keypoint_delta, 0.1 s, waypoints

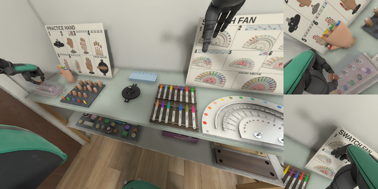R 200 145 370, 0 100 0, 41 0 91, 96, tips 15 -12 123, 21 106 124, 4 106 125, -13 107 122, -28 104 102. L -616 318 472, -21 97 11, -31 4 -95, 5, tips 15 -32 124, 16 -59 125, 6 -45 63, -11 -43 56, -22 -42 51. Camera 402, -7 71 70, 100 10 0

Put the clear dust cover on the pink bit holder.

R501500500498500500500500499 L500504500502501504499501495t501491498i502509497m500500500r500500500l501501500
